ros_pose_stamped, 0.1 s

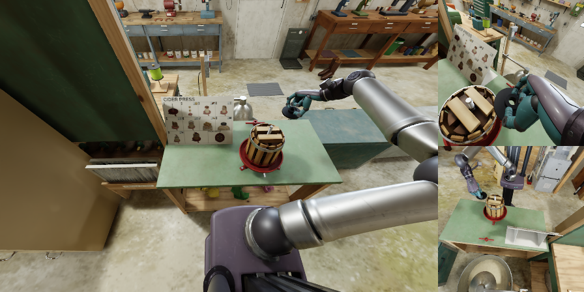R 526 -195 326, -11 35 -93, 95 31 0, 17, tips 17 24 107, 17 68 108, 6 45 62, -10 43 56, -22 42 51. Base. Camera 15 149 773, 59 -2 -81, -3 -100 0
pose: {position: {x: 0.5257, y: -0.1946, z: 0.3255}, orientation: {x: -0.576, y: -0.796, z: -0.111, w: 0.151}}
gripper: {position: 0.0172}
thumb: {thumb_x: 0.0168, thumb_y: 0.0241, thumb_z: 0.1071}
index: {index_x: 0.0171, index_y: 0.0676, index_z: 0.1081}
middle: {middle_x: 0.0063, middle_y: 0.0450, middle_z: 0.0622}
ring: {ring_x: -0.0101, ring_y: 0.0433, ring_z: 0.0557}
little: {little_x: -0.0219, little_y: 0.0420, little_z: 0.0506}
base: {forward: 0.0000, left: 0.0000, turn_left: 0.000}

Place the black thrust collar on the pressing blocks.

pose: {position: {x: 0.4974, y: -0.1447, z: 0.3291}, orientation: {x: -0.589, y: -0.785, z: -0.117, w: 0.152}}
gripper: {position: 0.0019}
thumb: {thumb_x: 0.0179, thumb_y: 0.0391, thumb_z: 0.1009}
index: {index_x: 0.0201, index_y: 0.0522, index_z: 0.1005}
ring: {ring_x: -0.0104, ring_y: 0.0429, ring_z: 0.0557}
little: {little_x: -0.0214, little_y: 0.0416, little_z: 0.0508}
base: {forward: 0.0000, left: 0.0001, turn_left: 0.000}
